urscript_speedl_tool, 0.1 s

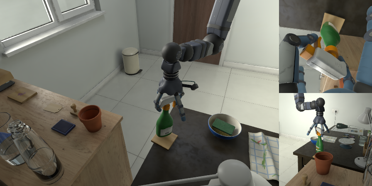R 93 531 577, 0 100 0, -91 0 -42, 67, tips 0 -32 148, 100 0 140, 0 51 147, -100 0 140. Base. Camera 745, -5 62 79, 100 8 0

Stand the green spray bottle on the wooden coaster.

speedl(in_tool([0.000, 0.000, 0.000, 0.00, 0.00, 0.00]), a=5)
rq_move(166)
set_thumb([0.000, 0.000, 0.000])
set_index([0.000, 0.000, 0.000])
set_middle([0.000, 0.000, 0.000])
set_ring([0.000, 0.000, 0.000])
set_base([0.000, 0.000, 0.00])
